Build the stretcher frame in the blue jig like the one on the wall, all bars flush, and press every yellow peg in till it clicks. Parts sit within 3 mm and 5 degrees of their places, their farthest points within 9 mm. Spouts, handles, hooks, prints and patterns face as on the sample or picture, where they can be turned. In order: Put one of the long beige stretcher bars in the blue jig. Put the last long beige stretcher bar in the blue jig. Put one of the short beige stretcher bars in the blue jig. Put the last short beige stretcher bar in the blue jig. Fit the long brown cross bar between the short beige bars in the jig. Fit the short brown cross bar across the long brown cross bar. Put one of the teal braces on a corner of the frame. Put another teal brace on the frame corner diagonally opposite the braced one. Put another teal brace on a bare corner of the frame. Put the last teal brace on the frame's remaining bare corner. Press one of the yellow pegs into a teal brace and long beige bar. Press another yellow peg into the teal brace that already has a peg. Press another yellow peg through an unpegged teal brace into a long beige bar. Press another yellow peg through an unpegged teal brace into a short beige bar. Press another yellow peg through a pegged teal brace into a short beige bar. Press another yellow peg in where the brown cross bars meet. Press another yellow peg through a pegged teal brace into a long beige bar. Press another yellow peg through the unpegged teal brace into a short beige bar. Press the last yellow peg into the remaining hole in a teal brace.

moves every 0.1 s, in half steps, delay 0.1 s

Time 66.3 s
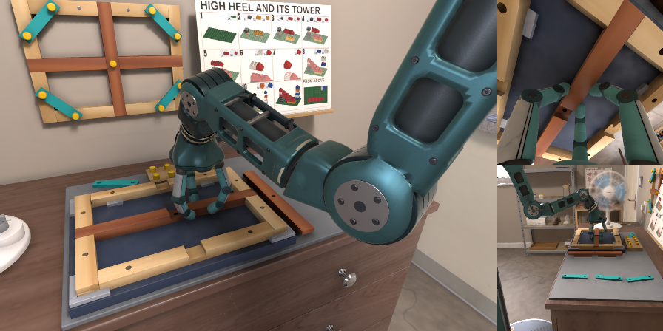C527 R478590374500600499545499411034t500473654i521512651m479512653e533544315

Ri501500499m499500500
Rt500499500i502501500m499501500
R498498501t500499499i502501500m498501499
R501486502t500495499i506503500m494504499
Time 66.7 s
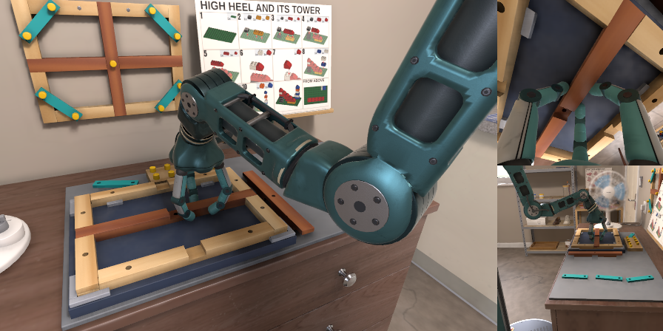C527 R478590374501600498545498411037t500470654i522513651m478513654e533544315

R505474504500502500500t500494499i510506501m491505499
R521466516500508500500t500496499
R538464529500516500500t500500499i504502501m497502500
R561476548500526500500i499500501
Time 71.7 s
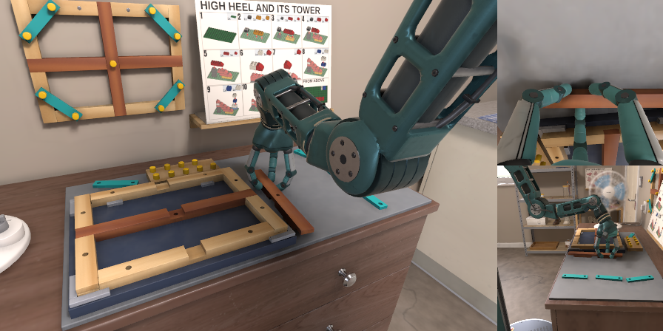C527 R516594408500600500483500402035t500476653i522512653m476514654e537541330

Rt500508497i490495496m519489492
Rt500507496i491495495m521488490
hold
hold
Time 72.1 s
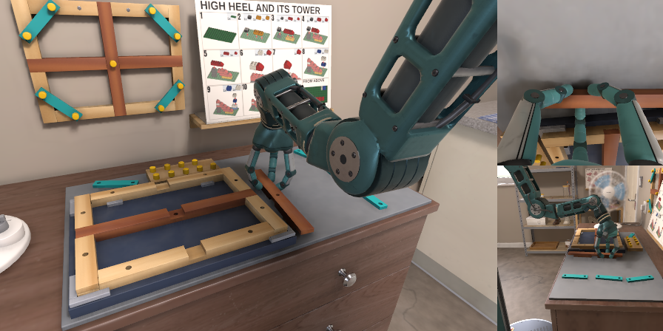C527 R516594408500600500483500402032t500477653i520511653m476514654e537541330

hold
R500486500
R498470501
R492448498
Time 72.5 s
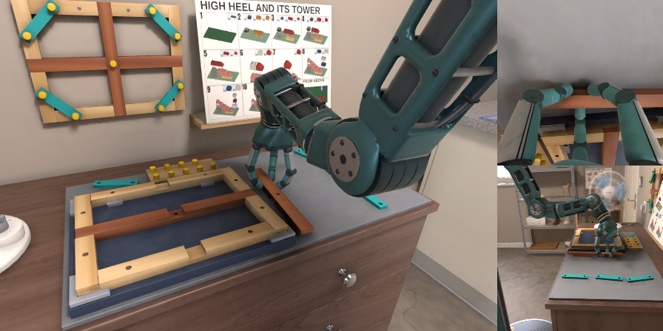C527 R516592408500600500483500402032t500478652i520511652m476514654e537541330

R481436491498498501500
R449450477499496503500
R420472463499494505500
R404490455497494506500
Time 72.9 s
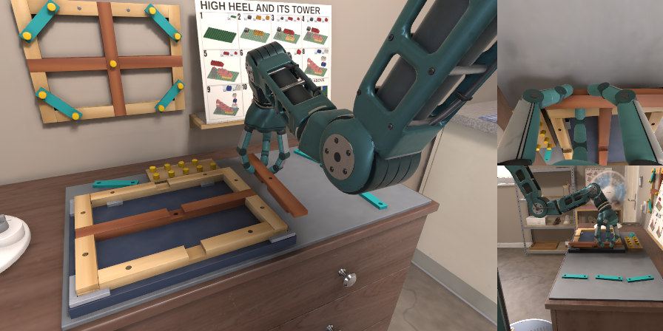C527 R508582405498600500485500401032t500478652i520511652m476514654e535540331

R398496453497494506500
R395500453496492505500
R397500452496492505500
R398500453497494506500
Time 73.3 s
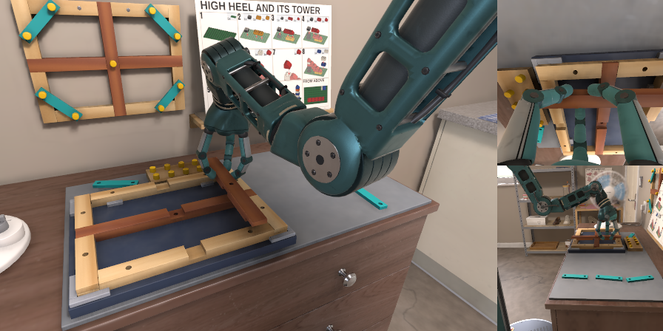C527 R487581396495600498490497401032t500478652i520511652m476514654e528539329

R402500456497496506500
R417502461497496506500
R432504468497496506500
R455512478
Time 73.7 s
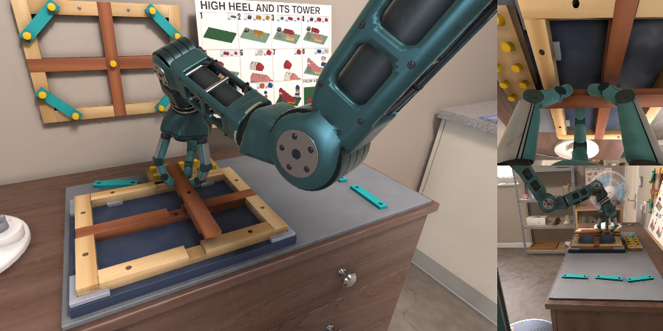C527 R467582387491599496493495400032t500478652i520511652m476514654e520537328

R472516488
R490512494
hold
hold
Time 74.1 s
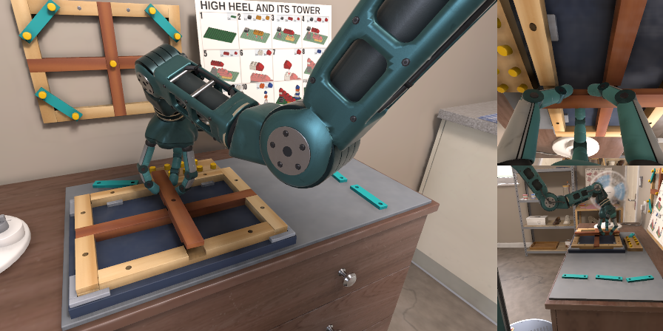C527 R462584384490599495494494400032t500478652i520511652m476514654e517536328

hold
hold
R503504501494500506500
R504508500492500510500
R504510500493500509500
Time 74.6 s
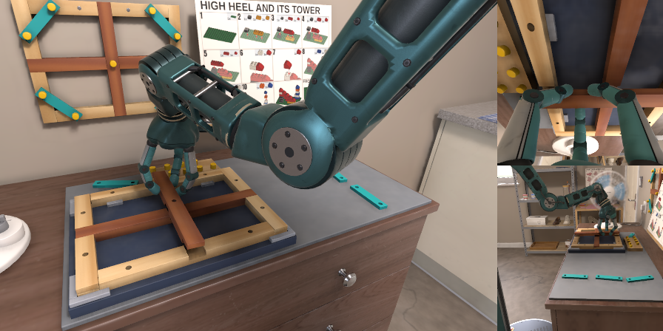C527 R462585384487599493494492401032t500478652i520511652m476514654e518536328

R501510502
R498508504
R496504505
R496506505
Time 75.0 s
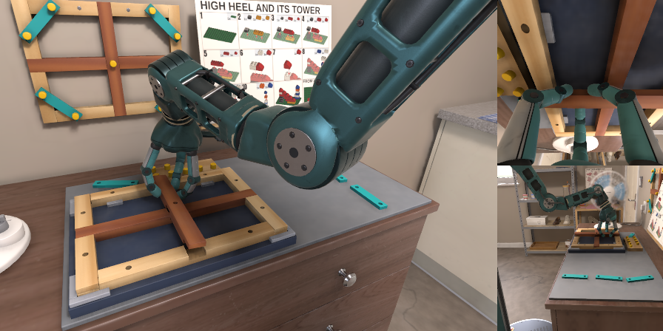C527 R463586385484598491494490401032t500478652i520511652m476514654e519537328

R499510503
R502508499
R502504496
R500502500
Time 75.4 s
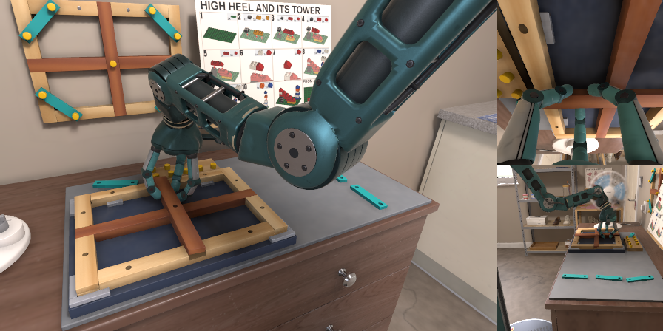C527 R463588385484598491494490401032t500478652i520511652m476514654e519537328

R499502503
R502500503
R504498500
R503500501501500497500
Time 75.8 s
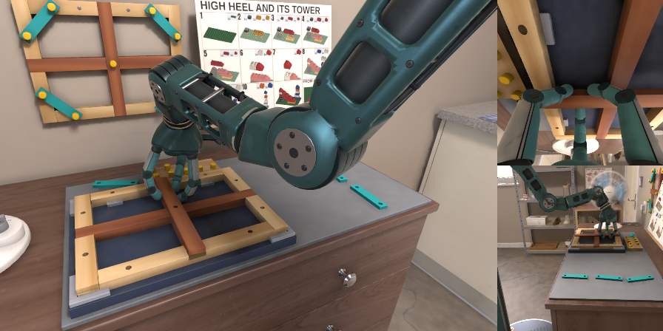C527 R463588385484598491494490401032t500478652i520511652m476514654e519537328

R501502502501500495500
R499504503504500491500
R499504498506500487500
R497506499506500487500
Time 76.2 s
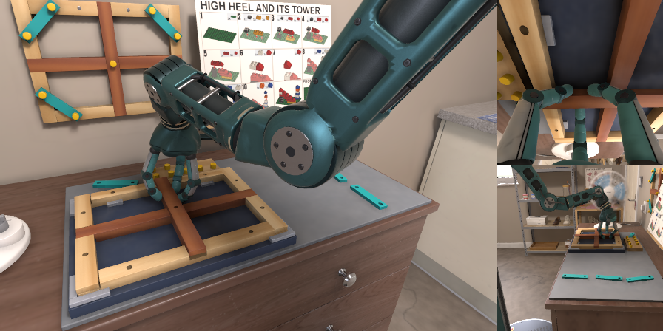C527 R463589385489599493494492400032t500478652i520511652m476514654e518536328

R497510499506500490500
R497506499503500494500
hold
hold
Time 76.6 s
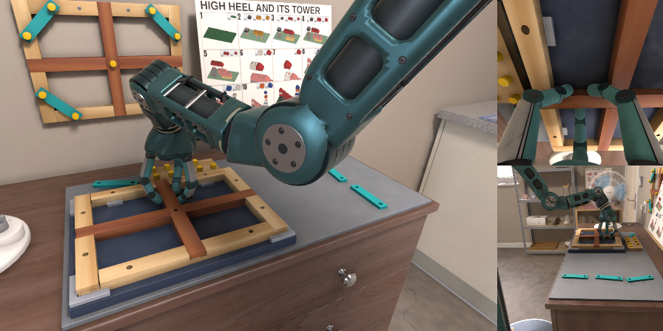C527 R463590385496600496494496400032t500478652i520511652m476514654e516535328

hold
Rt500499500i500500501m502499499
Rt500499500i499500500m501500500
Ri501500500m499500500
Rt500499500i501501500
Rt500498500i502501500m499500500
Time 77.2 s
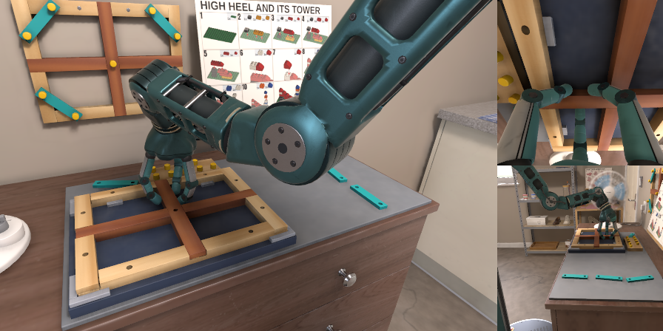C527 R463590385496600496494496400036t500476652i521512652m473515654e515535328

Rt500497500i503502500m499501500
R500492500t500490500i509505499m495503498
R500482500t500490500i510506499m496502498
R500472500t500494500i506503500m498501498
R500466500
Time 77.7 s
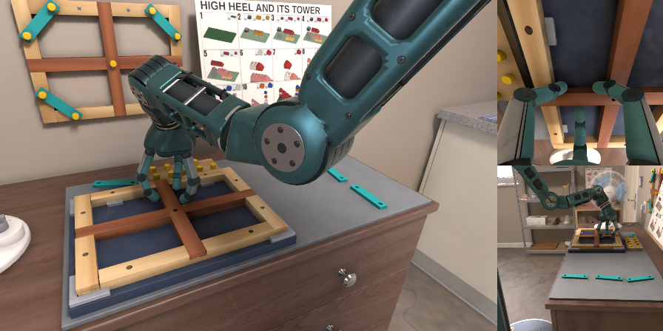C527 R463588385496600496494496400051t500466652i529517652m470517653e515535328

R500468500
R500478500
R500488500
hold
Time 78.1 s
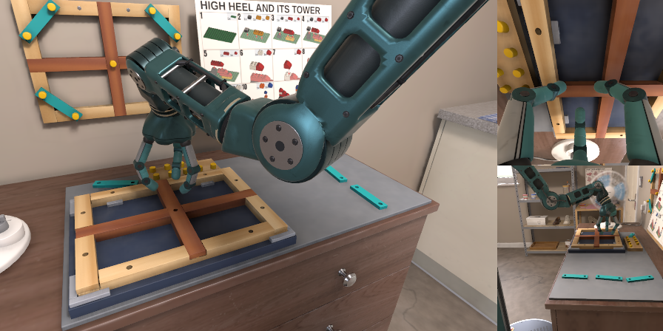C527 R463582385495600496494496400052t500466652i530517652m470517652e515535328

Ri499500500
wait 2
Rt500493503i506503503m494503503
Rt500477505i520512505m480511505
Rt500461502i534520502m466520502
Rt500460498i536521498m464521498
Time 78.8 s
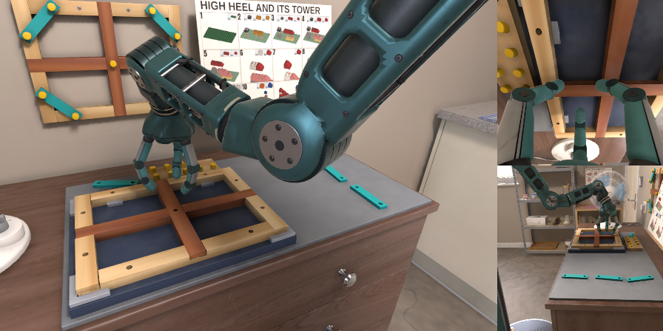C527 R463582385496600496494496400067t500458655i536521655m464521655e515535329

Ri526515495m474515495
Rt500485496
Ri505503498
hold
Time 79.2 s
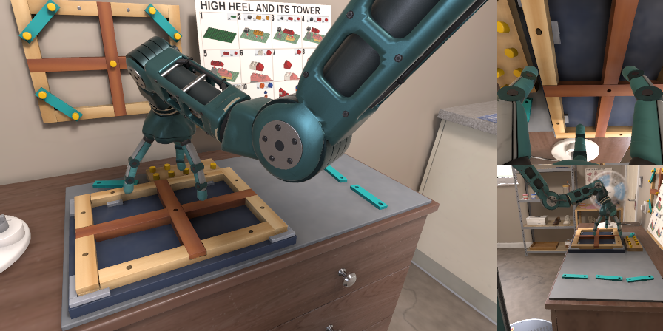C527 R463582385496600496494496400148t500418653i571541653m428541653e515535329

Rt500501500
R501500502t500507500i497498500m503498500
R513500506t500514500i492495500m508496500
R527500514500502500500t500512500i489494500m511494500
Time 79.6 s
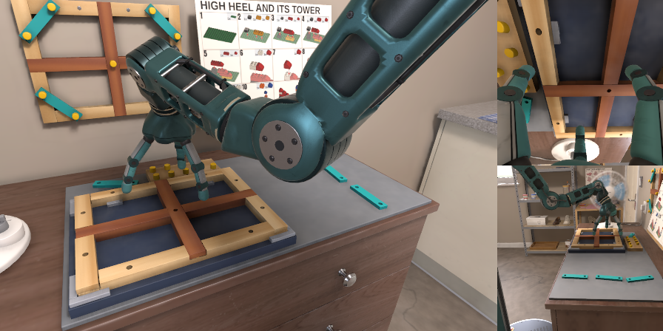C527 R463582385496600496494496400148t500417652i572542652m428542652e515535329

R546500524502504499500t500509500i490494500m510494500
R564500534502504499500t500505500i490494500m510494500
R581500543502504499500t500504500i490494500m510494500
R594500549502504499500t500505500i490494500m510494500
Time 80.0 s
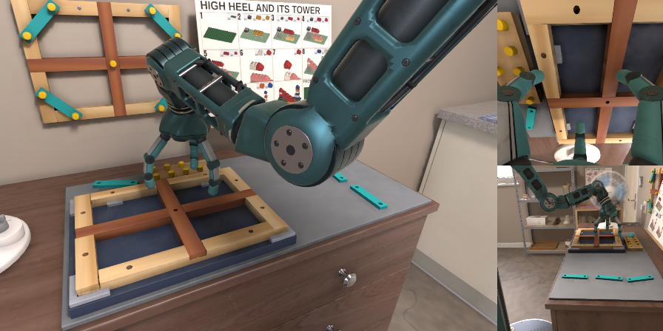C527 R472582389496600497492497400121t500431652i560534653m440534653e519536329

R599502550501506497500t500506500i490494500m510494500
R601500552501506497500t500507500i490494500m510494500
R601500552502506499500t500508500i490494500m510494500
R601500552502506499500t500509500i490494498m510494498
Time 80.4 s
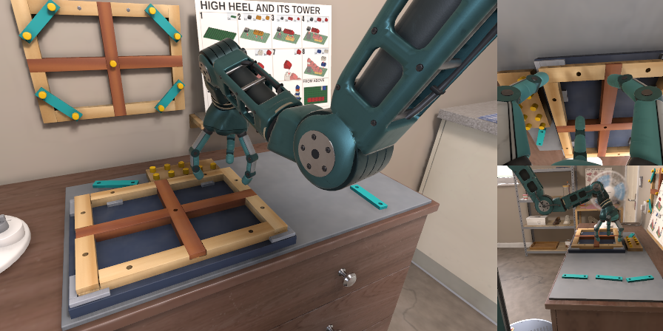C527 R492582400497600498488497401098t500438652i547527653m453527653e528539331

R602500554501506497500t500509500i490494493m510494493
R601500552501506497500t500509500i490494489m510494489
R599500553502506499500t500509500i495497493m505497493
R601500552502506499500t500512493i496498493m504498493
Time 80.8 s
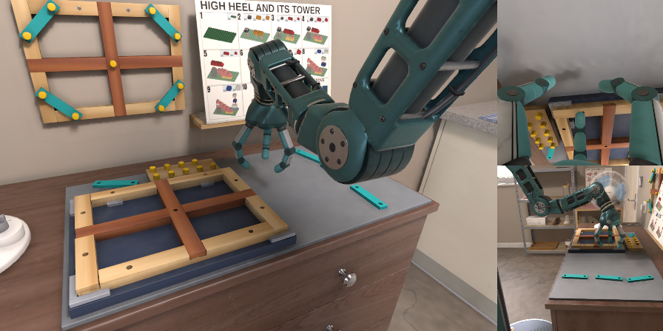C527 R513582411497600498484498401070t500449652i534520646m466520646e535539335

R601500552502504496500t500512489i497498494m503498494
R602500554502504496500t500511486
R599500553t500511495i492495496m509495496
R601502552502502499500t500499502i500500499m500500499
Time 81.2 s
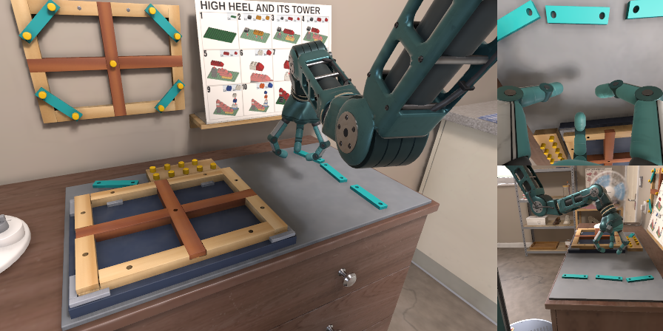C527 R534582422499600499480499402052t500464642i529517638m471517638e542537341

R599506550t500499499
R591514548501502497500t500499497i503502501m497502501
R568534536
R541550522502500499500t500501498
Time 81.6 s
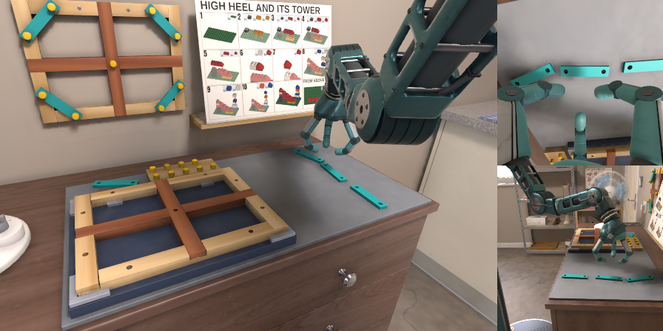C527 R555584432499600499479499402049t500466640i528516637m472516637e550532350

R517548509
R504536502
R500518500
hold
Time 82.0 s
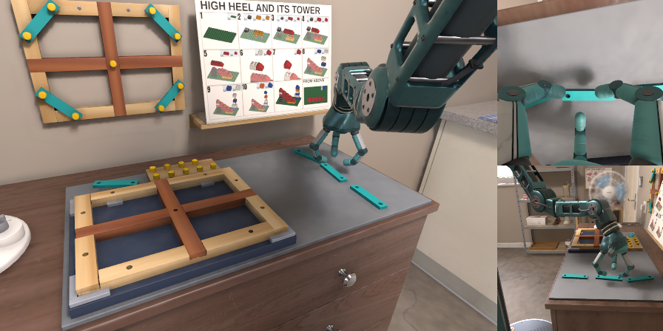C527 R561593435500600499479499402049t500467638i529517638m471516638e552529353

hold
R499512498502500499500
R499524498
R499528498
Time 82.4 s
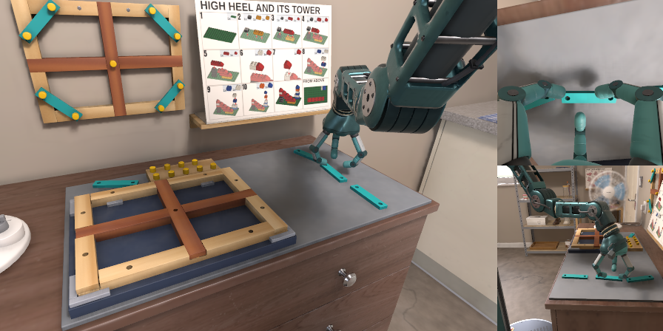C527 R561594435500600500479500402049t500467638i529517638m471516638e552530352

R500524500
R500516500
hold
hold
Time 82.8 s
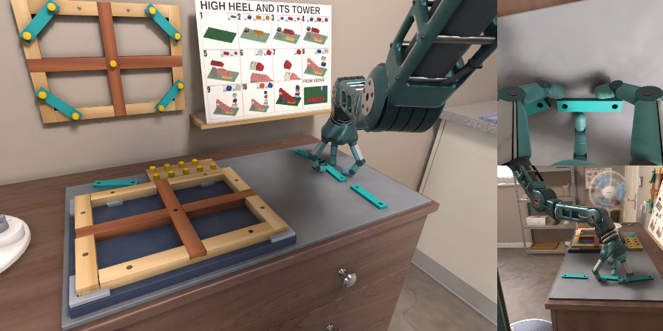C527 R561599435500600500479500402049t500467638i529517638m472516638e552529353

Rt500502499i498499499m502499499
Rt500504499i496498499m504498499
Rt500504499
Ri496498500m504497500
Ri495497500m505497500
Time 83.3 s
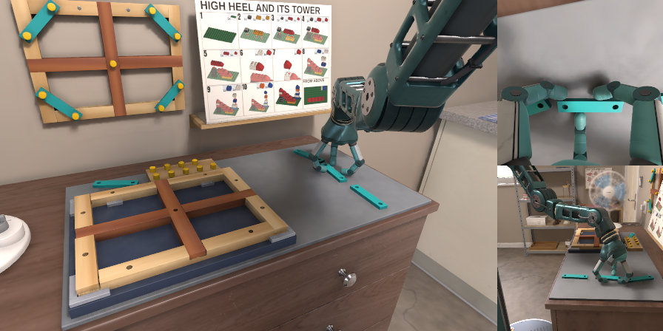C527 R561599435500600500479500402042t500471637i525515637m475515637e552529353

Rt500505500
Rt500505500i495497500m505497500
Ri495497500m505497500
Rt500503500i498499500m500500499
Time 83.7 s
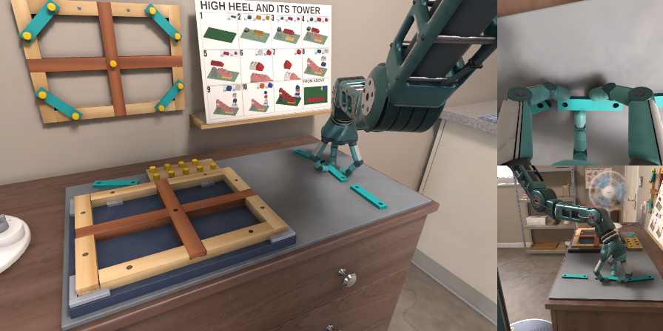C527 R561599435500600500479500402032t500475637i521512637m479512637e552529353

Rt500504500i500500499m500500499
hold
Rt500504499
Rt500499499
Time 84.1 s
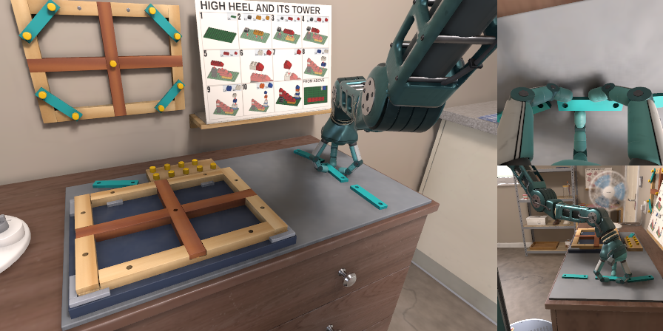C527 R561599435500600500479500402030t500479637i520512636m478513637e552529353

Rt500501499i497498499m504498498
Rt500502498i495497497m506497496
Rm506497497
Ri496498498
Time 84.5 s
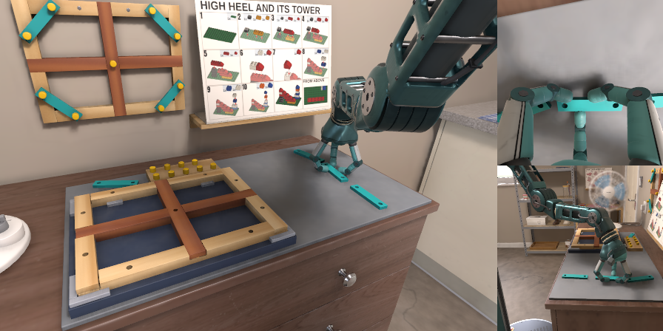C527 R561599435500600500479500402028t500479636i518511636m479512636e552529353

hold
hold
R500490500
R500480500
R499466498500502500500
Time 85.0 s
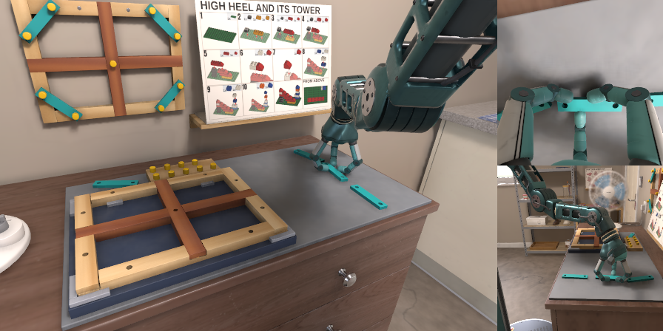C527 R561598435500600501479501402027t500480635i517510635m479512636e552529353

R494458494
R482450478500508500500
R467450457500516500500
R452466435500524500500
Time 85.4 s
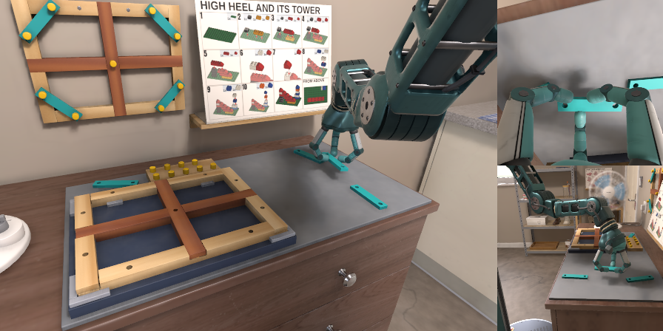C527 R558589432500600501475501403027t500480635i517510635m479512636e551531350

R442486421497528499500
R434498411497530499500
R434500411498530501500
R434502411498528501500
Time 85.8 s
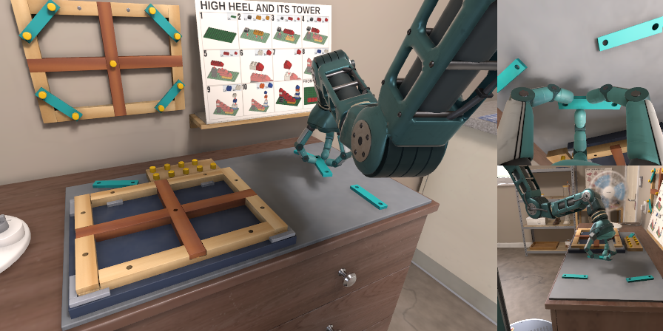C527 R546586416500600501456501410026t500480635i517510635m479512637e546539337

R435502413498528501500
R434502411497526499500
R434500411497524499500
R432500412498522501500
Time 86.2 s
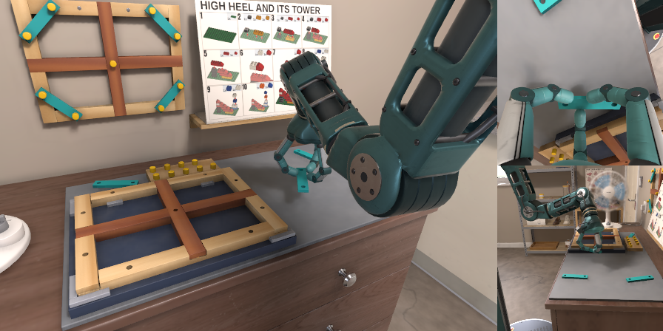C527 R532586397500600501440501420026t500480635i517510635m479512637e542543324

R433502414498520501500
R436502415498516501500
R439502420498514501500
R447502429497512499500
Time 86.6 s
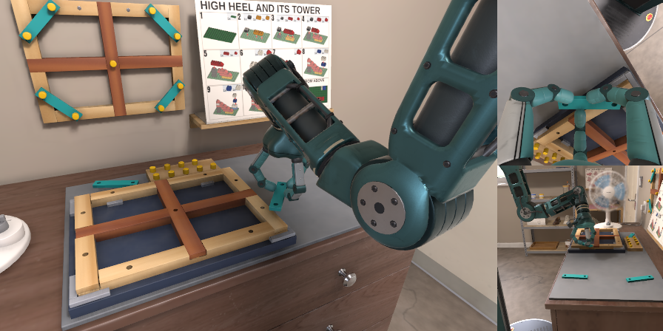C527 R518586380500600501429501429026t500480635i517510635m479512637e541545314

R456504442497508499500
R468506458498506501500
R479506473
R490504487
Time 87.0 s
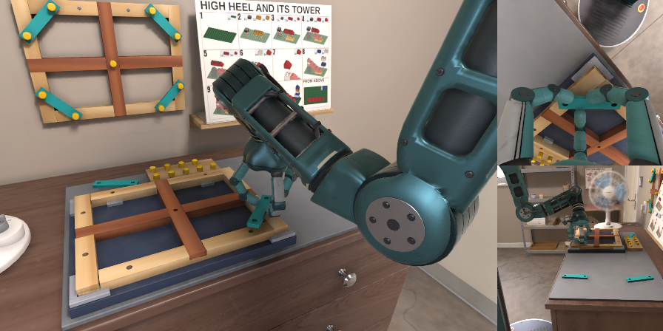C527 R510586369500600501425501434026t500480635i517510635m479512637e540546310

hold
hold
hold
R497508502
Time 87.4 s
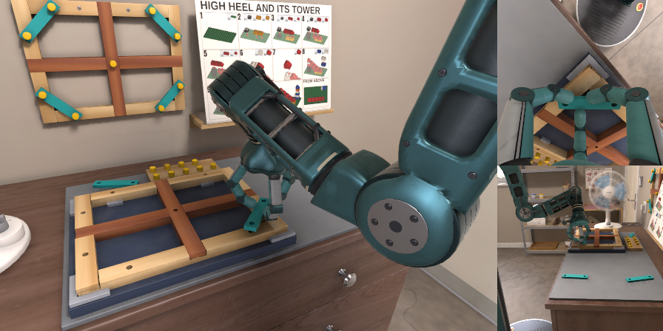C527 R509587368500600500425500434026t500480635i517510635m479512637e540546310

R495514503
R497514502
R498510501
R500508500
